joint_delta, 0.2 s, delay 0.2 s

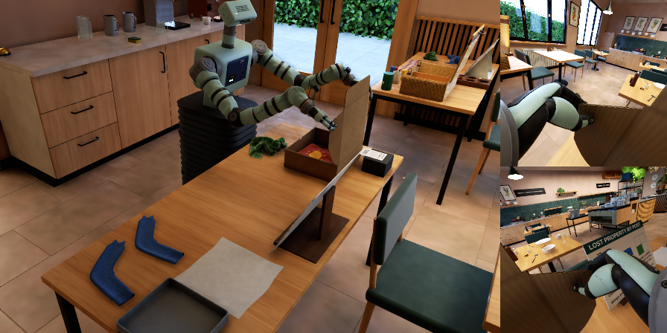R joints 60 24 -5 76 27 -78 113, 755 -227 300, 67 48 -57, 58 -81 0, 3, tips 11 31 104, 18 45 105, 4 48 106. L joints 63 23 -10 75 27 -79 118, 756 191 299, 66 -48 -58, -59 -81 0, 2, tips 11 -32 104, 18 -44 104, 4 -49 107. Torso joints 223. Base. Camera 1295 -1673 968, -47 73 -50, 83 56 2

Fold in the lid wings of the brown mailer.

R498434491543378368658497t504508498i500495499m499495498 L498429500534381366655498t504491498i499504498m500509496 B500500500
